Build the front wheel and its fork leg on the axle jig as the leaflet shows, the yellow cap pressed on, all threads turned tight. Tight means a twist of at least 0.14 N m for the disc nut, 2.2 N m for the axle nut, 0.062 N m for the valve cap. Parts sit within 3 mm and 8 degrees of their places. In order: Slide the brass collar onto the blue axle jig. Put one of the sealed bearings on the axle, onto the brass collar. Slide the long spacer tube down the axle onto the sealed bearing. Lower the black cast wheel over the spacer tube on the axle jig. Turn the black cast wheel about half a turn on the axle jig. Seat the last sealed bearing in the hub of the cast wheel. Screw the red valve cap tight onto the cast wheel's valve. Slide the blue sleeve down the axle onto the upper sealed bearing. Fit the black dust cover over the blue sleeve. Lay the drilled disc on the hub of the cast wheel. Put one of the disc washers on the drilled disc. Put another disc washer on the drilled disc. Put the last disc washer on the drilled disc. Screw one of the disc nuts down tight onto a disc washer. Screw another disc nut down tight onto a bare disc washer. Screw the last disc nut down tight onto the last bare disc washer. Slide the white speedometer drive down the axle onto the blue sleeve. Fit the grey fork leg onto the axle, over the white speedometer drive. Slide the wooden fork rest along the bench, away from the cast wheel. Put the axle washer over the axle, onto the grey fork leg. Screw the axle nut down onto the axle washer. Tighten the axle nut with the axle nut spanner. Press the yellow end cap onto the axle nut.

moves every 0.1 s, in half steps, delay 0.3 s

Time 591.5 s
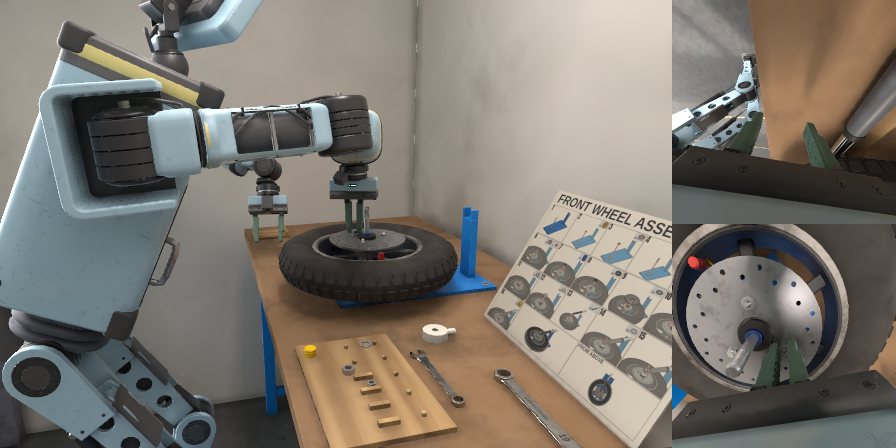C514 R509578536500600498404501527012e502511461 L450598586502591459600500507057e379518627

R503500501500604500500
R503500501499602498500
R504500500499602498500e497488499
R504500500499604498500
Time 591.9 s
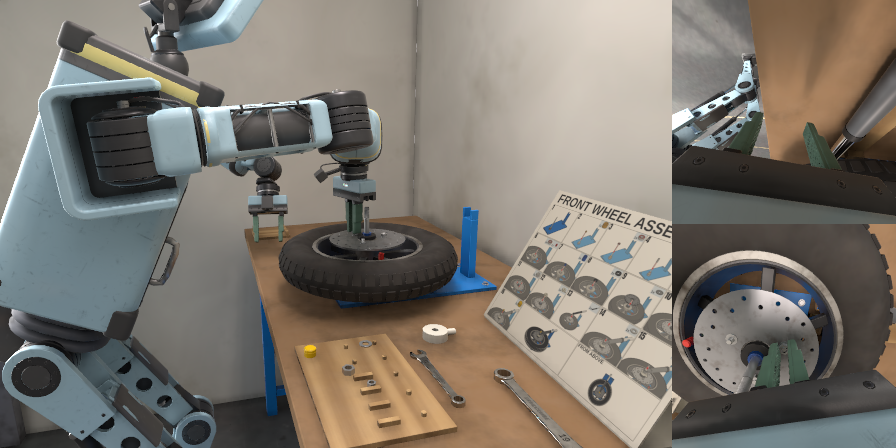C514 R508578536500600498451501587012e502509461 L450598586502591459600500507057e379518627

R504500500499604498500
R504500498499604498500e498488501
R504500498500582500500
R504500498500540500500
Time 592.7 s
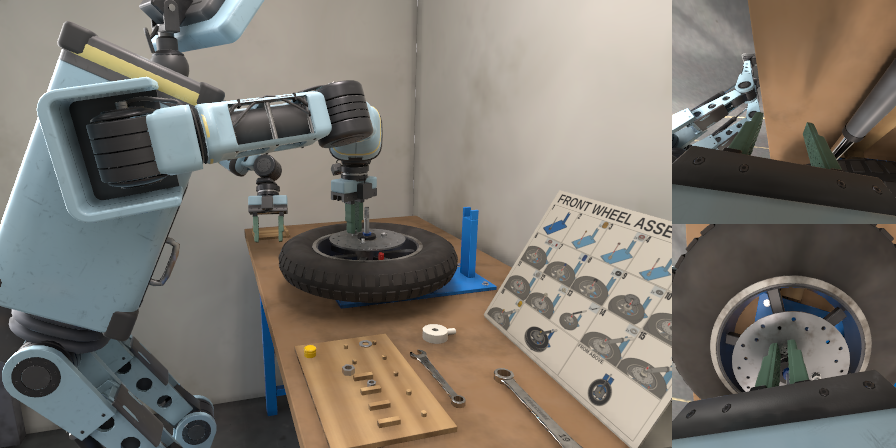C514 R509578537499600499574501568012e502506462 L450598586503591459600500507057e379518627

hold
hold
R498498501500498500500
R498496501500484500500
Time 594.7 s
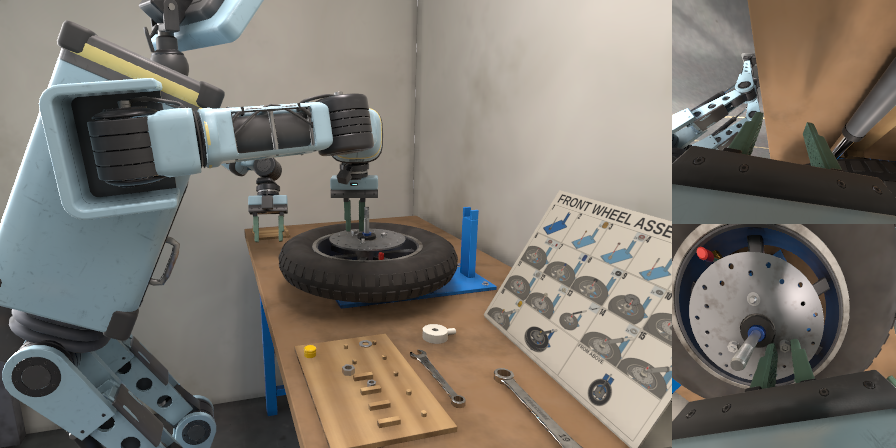C514 R509577536501600499400501499020e502511461 L450598586503591459600500507057e379518627

R500506500500452500500
R500504500500478500500
R500502500500494500500
hold
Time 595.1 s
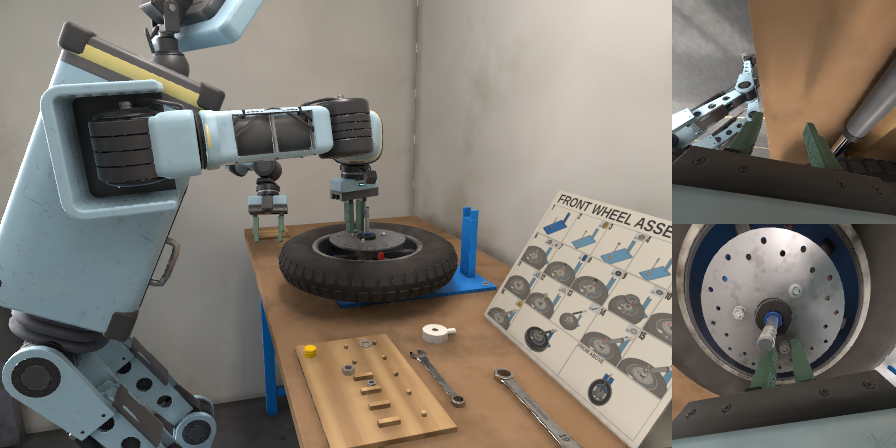C514 R509577537500600499422500438020e503512461 L450598586502591459600500507057e379519627

R500500500500500500480
hold
hold
hold
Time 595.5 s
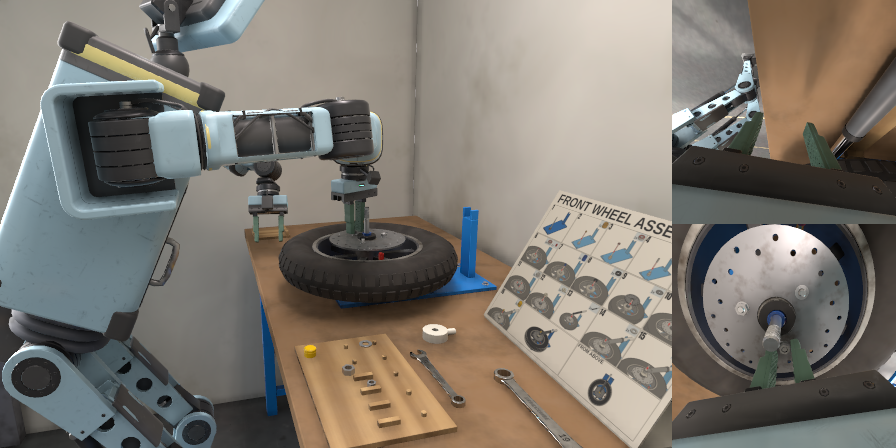C514 R509578537501600499426500433020e503513461 L450598586503591459600500507057e379518627

R500500500500508500500
R500500500500544500500
R500500500500582500500e499492498
R501500502500600500500
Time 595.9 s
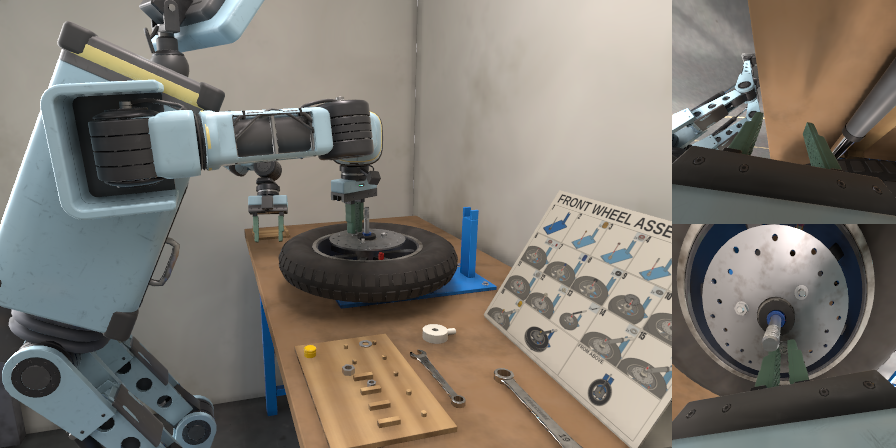C514 R509578537500600499425499433012e503513461 L450598586503591459600500507057e379518627

R501500502499602498500
R503500501499602498500e497490504
R503500501500602500500
R503500501500604500500
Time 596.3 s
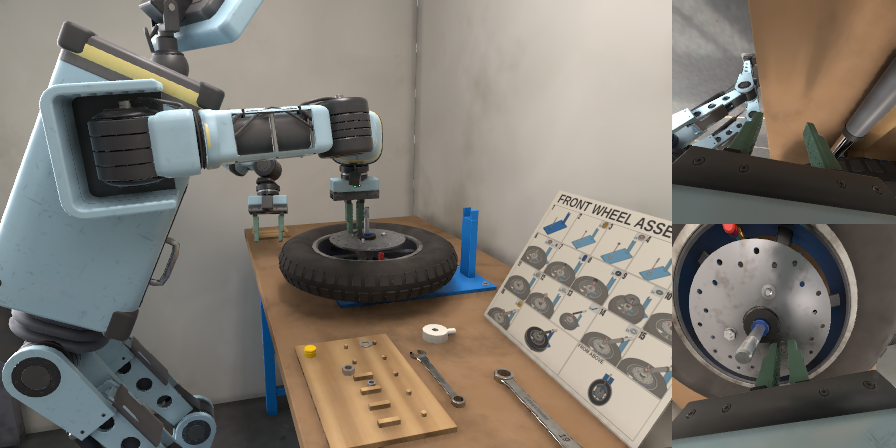C514 R509578536500600499401500489012e502512461 L450598586503591459600500507057e379518627

R503500501500604500500e499492498
R503500501499602498500
R503500501499602498500
R503500501501604497500e499490498
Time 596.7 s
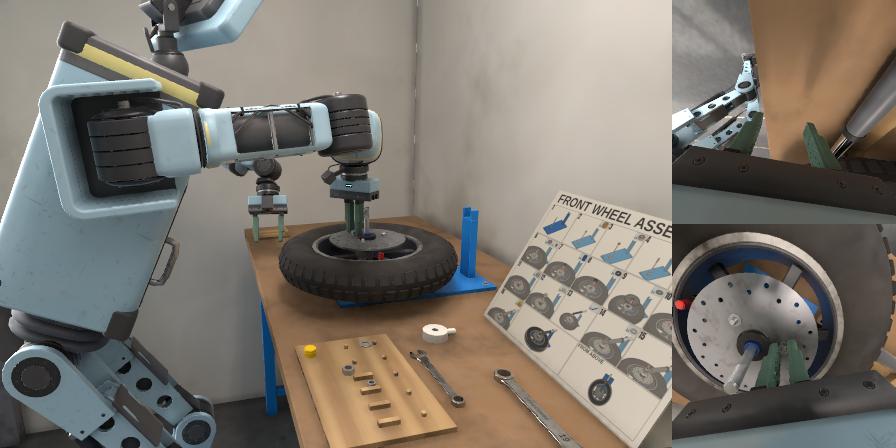C514 R509578537500600498422501562012e502511461 L450598586503591459600500507057e379518627

R503500501501604497500
R503500501500602500500e498490501
R502500499500602500500
R504500498499604498500
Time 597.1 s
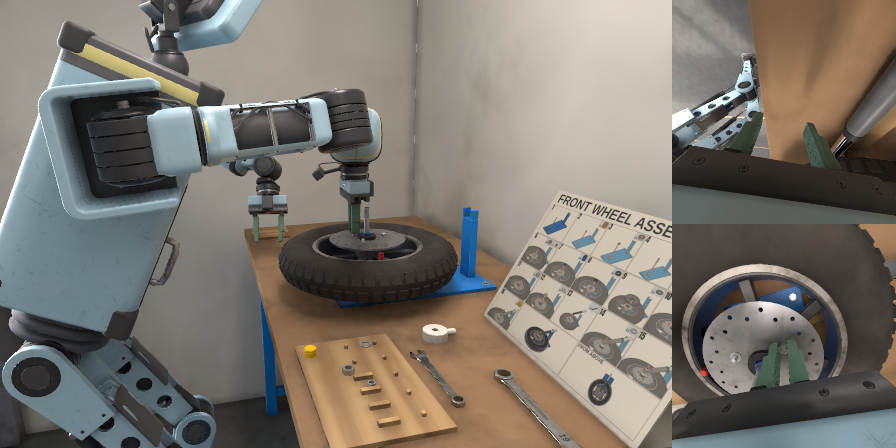C514 R509578537500600498488502599012e502509462 L450598586503591459600500507057e379518627

R504500498500596500500e499490503
R502500499500560500500
hold
hold
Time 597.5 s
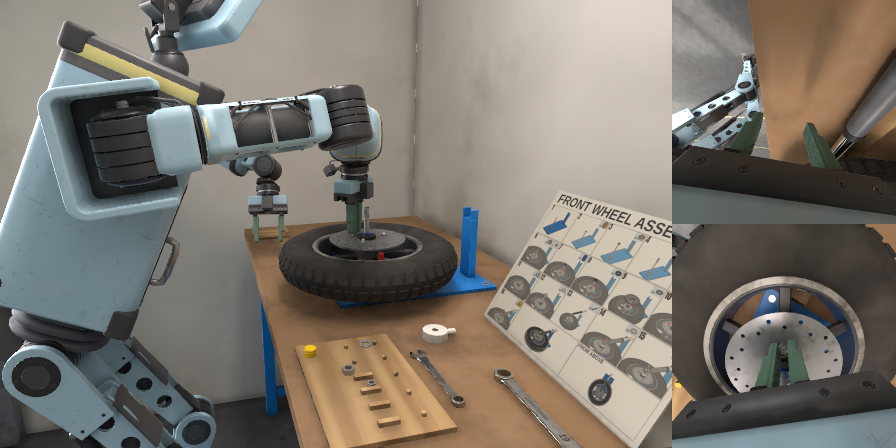C514 R509578537500600499561501579012e502508462 L450598586502591459600500507057e379518627

hold
R502500499499500498510
R502500499499500498508
hold
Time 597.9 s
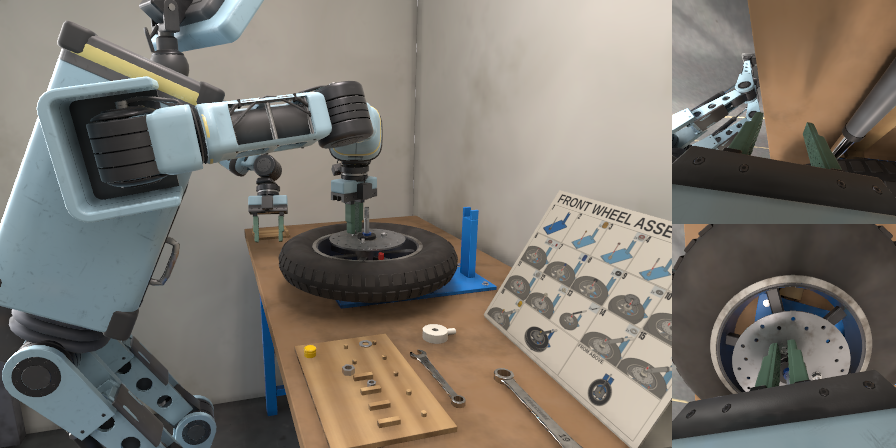C514 R509578537499600499574501567012e502507462 L450598586502591459600500507057e379518627

R500500500
R500498500500490500500
R500492500500476500500
R500492500500452500500
R500496500500420500500e501504502
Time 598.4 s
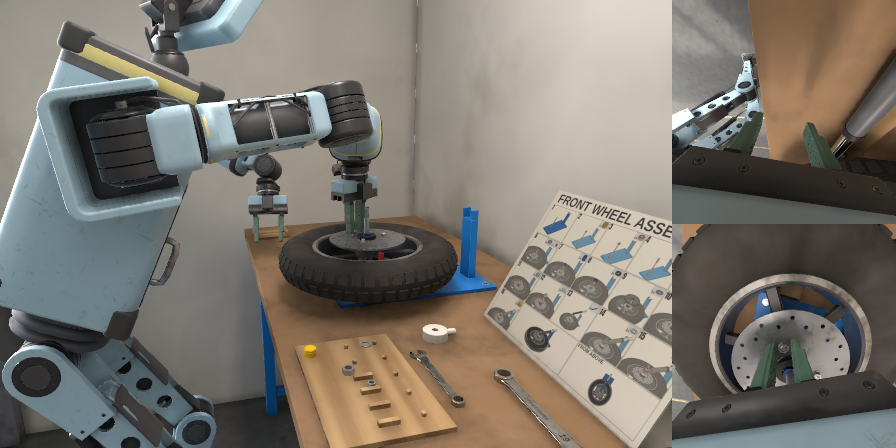C514 R509578537500600499574501567020e501507462 L450598586502591459600500507057e379518627

R500500500498400501500
R500500500500394500500
R500502500500392500500e501506497
R499500498500394500500
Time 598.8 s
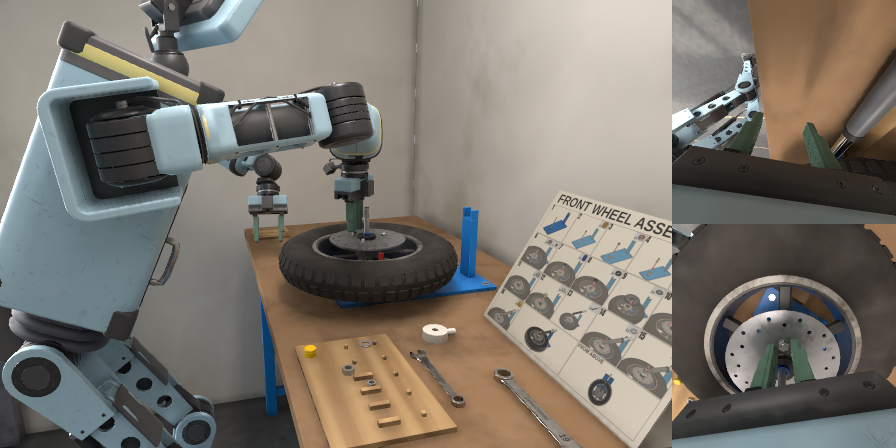C514 R509577537500600499544501590020e502507462 L450598586503591459600500507057e379518627

R500500500500394500500
R500502500500392500500e502508499
R502500499500392500500
R502498499500394500500
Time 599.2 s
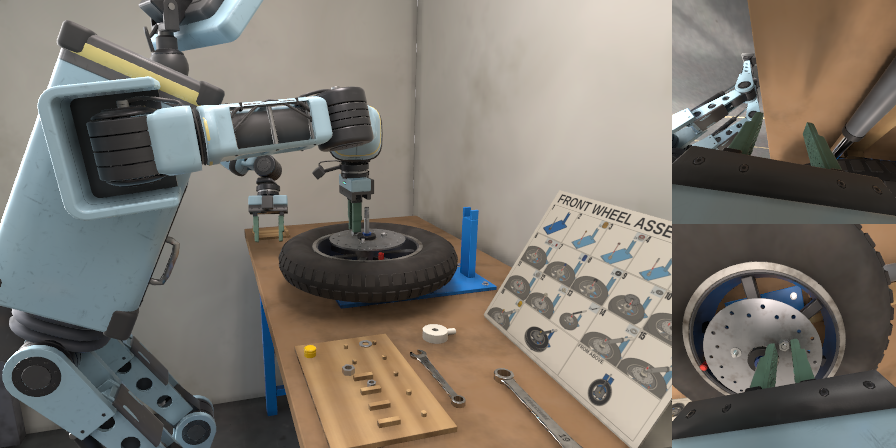C514 R509577537501600499465501594020e502509461 L450598586503591459600500507057e379518627

R500500500500394500500e501504502
R498502501500392500500
R498500501500392500500
R500500500500394500500e500502500
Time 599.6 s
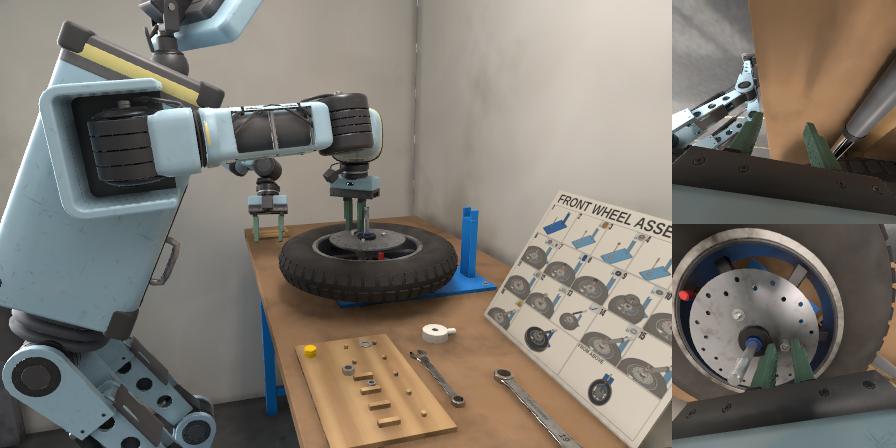C514 R509577537501600499408501539020e503511461 L450598586502591459600500507057e379518627

R502502499500410500500
R500506500500438500500
R500508500500464500500
hold
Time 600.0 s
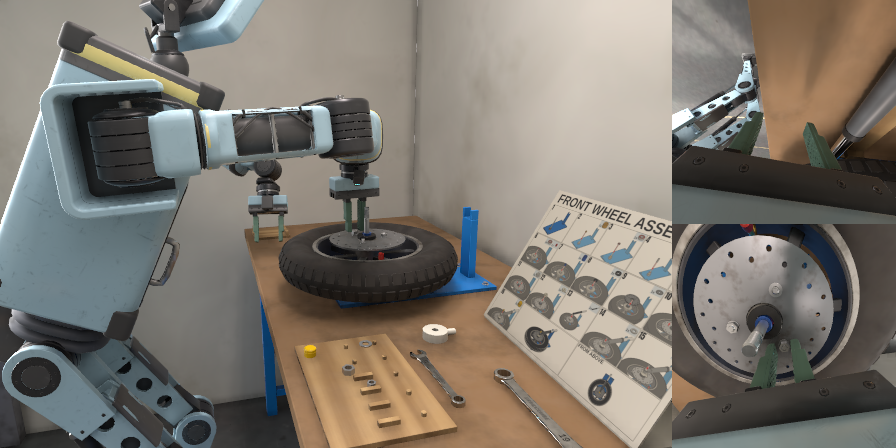C514 R509577537500600499409500459020e503512460 L450598586503591459600500507057e379518627

hold
hold
R500500500500500500480
hold
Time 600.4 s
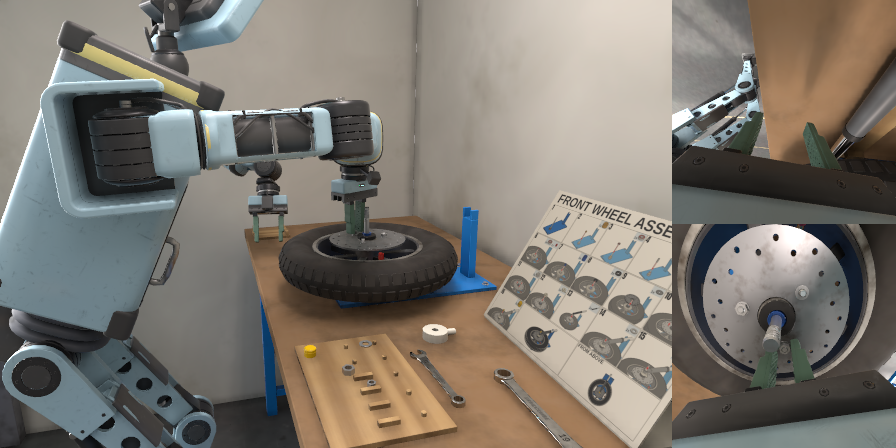C514 R509578537500600499426500433020e503513460 L450598586502591459600500507057e379518627

hold
hold
R500500500500524500500
R500500500500566500500e499494503
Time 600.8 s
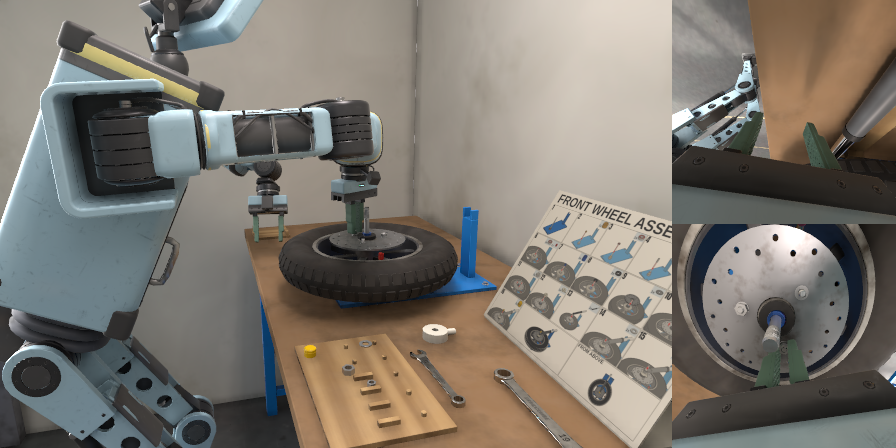C514 R509578536500600499426500433012e503513460 L450598586503591459600500507057e379518627

R500500500500594500500
R501500502500602500500
R501500502500602500500e498492505
R501500502500602500500
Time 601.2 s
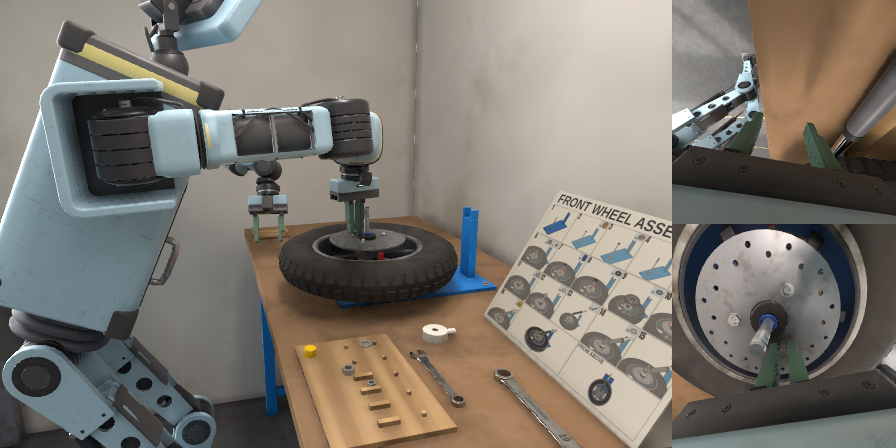C514 R509578536500600499408500460012e503513460 L450598586503591459600500507057e379518627

R503500501499602498500
R503500501500604500500e499492503
R503500501500604500500
R503500501499602498500
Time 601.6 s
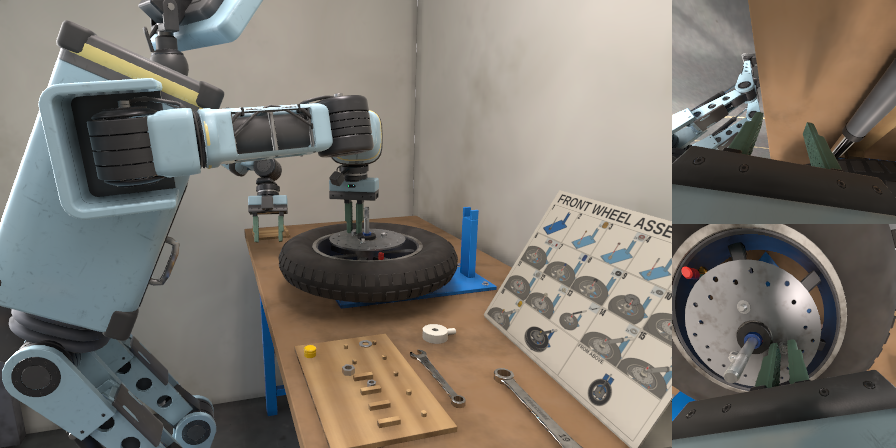C514 R509578536500600499407501536012e502511461 L450598586502591459600500507057e379518627

R503500501499602498500e497492504
R503500501500604500500
R504500500500604500500e499492503
R504500500499604498500
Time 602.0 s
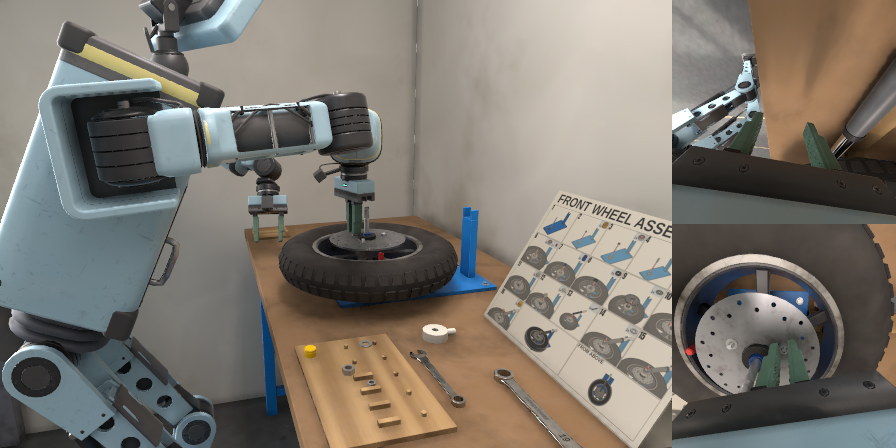C514 R508578537500600498460502591012e502511461 L450598586503591459600500507057e379518627

R504500500499604498500e498488501
R504500498499602498500
R504500498499578498500
R504500498500538500500
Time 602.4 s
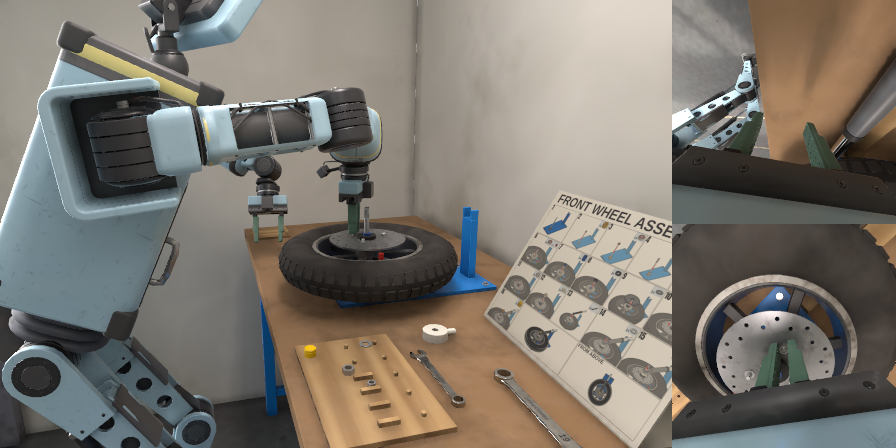C514 R508578537500600499537501593012e502509462 L450598586503591459600500507057e379518627

hold
hold
R504500498499500498510
R504500498499500498508
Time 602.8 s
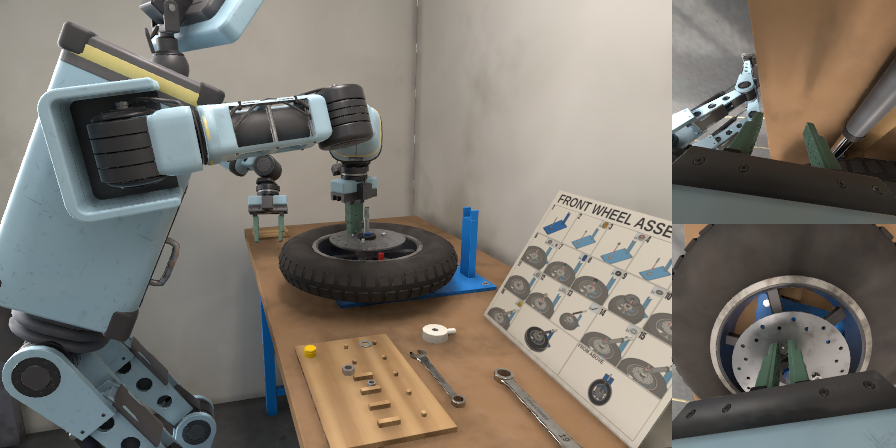C514 R509578537499600499574501567012e502508462 L450598586503591459600500507057e379518627

hold
hold
R500500500500496500500
R500496500500484500500
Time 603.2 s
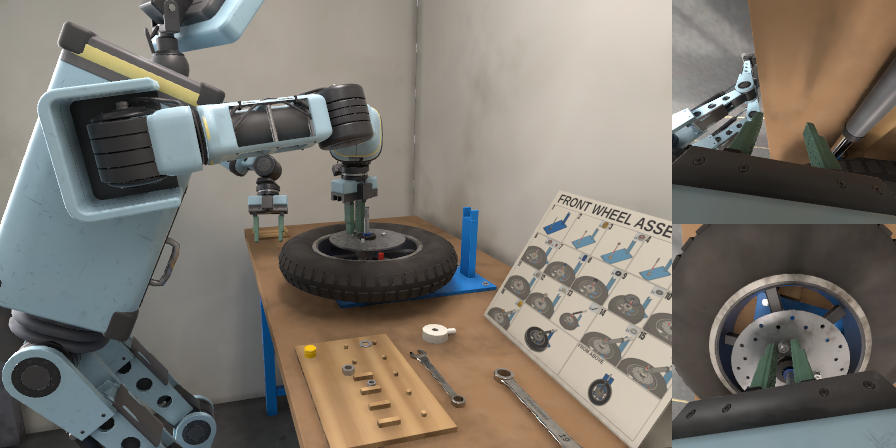C514 R509578537500600499575501567020e502508462 L450598586502591459600500507057e379518627

R499492498500466500500e500494500
R500492500500434500500e500498500
R500496500500406500500e501504502
R500502500498396501500
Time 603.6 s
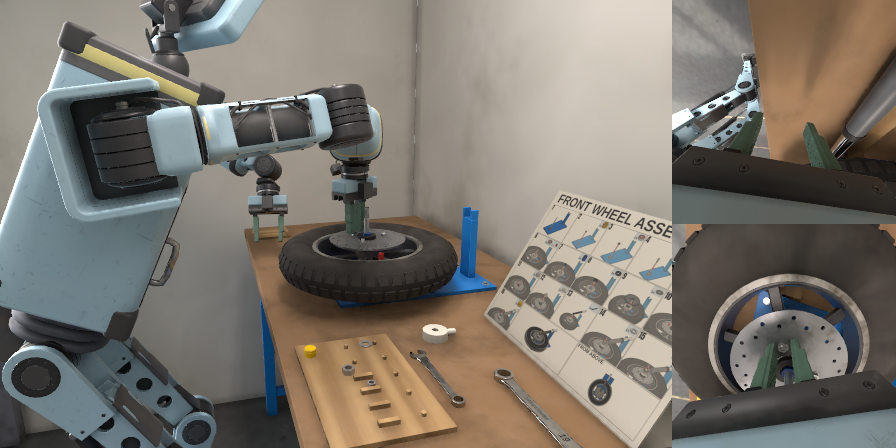C514 R509577537500600499568501573020e502508462 L450598586502591459600500507057e379518627

R500500500500394500500
R500500500501394502500e502506495
R500500500500394500500
R500500500500392500500
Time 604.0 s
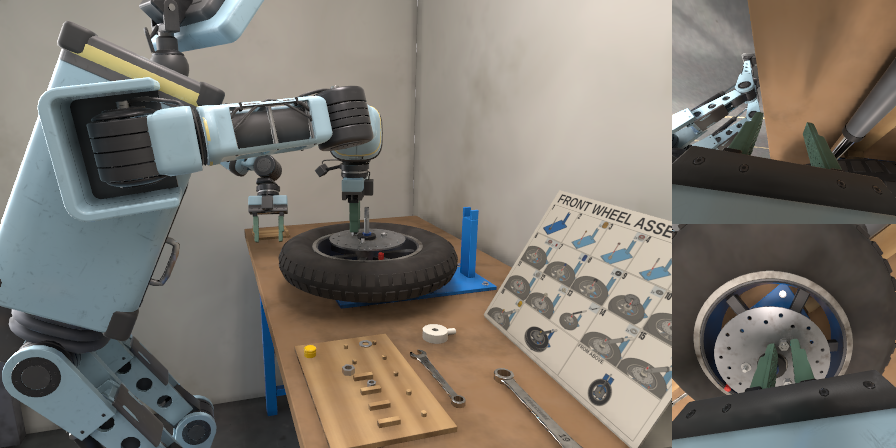C514 R509577537500600498505502600020e502508462 L450598586502591459600500507057e379518627

R500502500500392500500e501506502
R502500499500394500500
R500500500500394500500
R500500500500392500500e501504497
